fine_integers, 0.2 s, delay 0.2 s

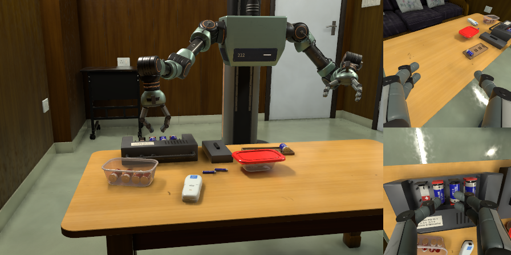R 582 -527 102, -1 9 -100, 1 100 9, 24, tips 0 -20 144, 12 21 146, -12 21 146. L 541 237 203, 63 -53 -56, -64 -77 0, 106, tips 0 62 145, 12 -61 147, -12 -61 147. Base. Camera 1843 -576 420, -96 14 -24, 14 99 0
58239,-52699,10164,-81,-31332,-1373,2386,0,-2009,14449,1152,2055,14569,-1151,2118,14583,54072,23680,20291,23720,-8660,12571,10604,0,6199,14522,1152,-6145,14681,-1151,-6084,14689,0,0,0

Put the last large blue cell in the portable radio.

59360,-42911,10615,-1002,-31317,-1071,2625,0,-2235,14528,1152,2094,14580,-1151,2112,14604,54075,23703,20270,23730,-8662,12562,10632,0,6187,14527,1151,-6071,14606,-1151,-6076,14696,11,-9,1
